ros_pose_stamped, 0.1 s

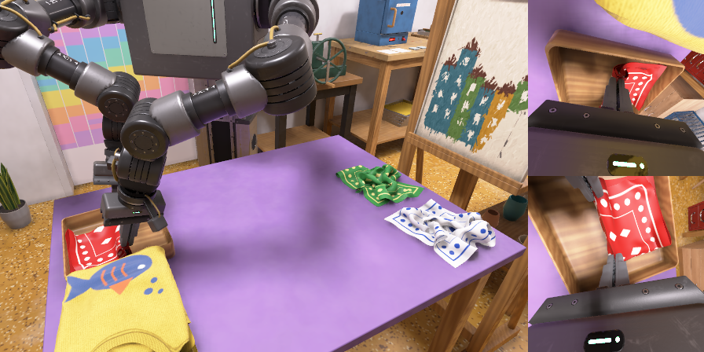R 442 -80 850, 39 -3 -92, 59 -76 27, 2. L 520 -8 852, 2 -37 -93, 69 -66 28, 2. Base. Camera 973 400 1335, -83 -20 -52, -23 97 0
right_pose: {position: {x: 0.4421, y: -0.0804, z: 0.8503}, orientation: {x: 0.921, y: 0.335, z: 0.182, w: 0.080}}
right_gripper: {position: 0.0021}
left_pose: {position: {x: 0.5204, y: -0.0076, z: 0.8516}, orientation: {x: 0.910, y: 0.370, z: -0.058, w: 0.177}}
left_gripper: {position: 0.0023}
base: {forward: 0.0000, left: 0.0000, turn_left: 0.000}

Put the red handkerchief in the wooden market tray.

right_pose: {position: {x: 0.4296, y: -0.0661, z: 0.8417}, orientation: {x: 0.923, y: 0.341, z: 0.170, w: 0.054}}
right_gripper: {position: 0.0019}
left_pose: {position: {x: 0.5079, y: 0.0065, z: 0.8432}, orientation: {x: 0.914, y: 0.370, z: -0.070, w: 0.151}}
left_gripper: {position: 0.0009}
